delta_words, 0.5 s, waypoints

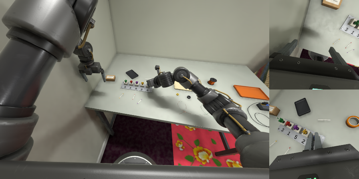R 112 515 518, -31 72 62, 89 0 45, 6. L -256 427 451, 0 100 0, 100 0 -3, 110. Camera 582, 0 76 65, 100 0 0

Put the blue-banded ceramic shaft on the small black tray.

R up 2 close 3 L right 0
